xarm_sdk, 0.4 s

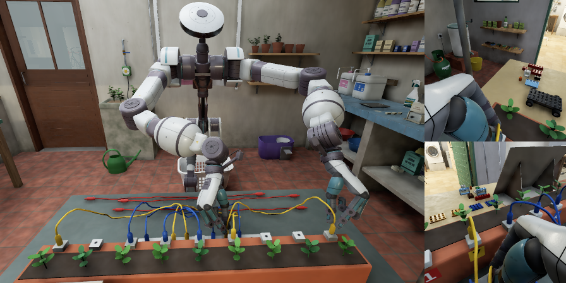R 932 53 88, 30 39 -87, 71 -70 -8, 0, tips 20 47 154, 25 67 156, 9 54 89. L 997 362 163, 32 -40 -86, -71 -70 6, 0, tips 19 -48 154, 24 -69 156, 9 -54 89. Base. Camera 1457 -15 602, -92 5 -39, 5 100 0
right.set_servo_cartesian([932.4, 52.8, 87.9, -175.0, -29.4, 42.6])
right.set_gripper_position(0)
right.move_thumb(19.7, 46.8, 153.9)
right.move_index(24.8, 67.5, 155.8)
right.move_middle(8.7, 53.9, 88.6)
left.set_servo_cartesian([996.8, 362.0, 163.0, 176.2, -30.4, -43.4])
left.set_gripper_position(0)
left.move_thumb(19.1, -48.3, 154.0)
left.move_index(24.3, -69.2, 156.1)
left.move_middle(8.7, -54.3, 89.1)
base.move(0.0, 0.0, 0.0)

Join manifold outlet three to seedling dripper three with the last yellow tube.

right.set_servo_cartesian([936.1, 51.6, 62.6, -174.8, -29.2, 42.5])
right.move_thumb(21.6, 56.5, 151.1)
right.move_index(26.0, 58.8, 153.2)
right.move_middle(8.7, 54.2, 89.1)
left.set_servo_cartesian([999.5, 362.7, 138.2, 176.0, -30.1, -43.3])
left.move_thumb(22.2, -57.9, 151.9)
left.move_index(26.0, -59.7, 153.4)
left.move_middle(8.7, -54.3, 89.2)
base.move(0.1, 0.1, 0.0)
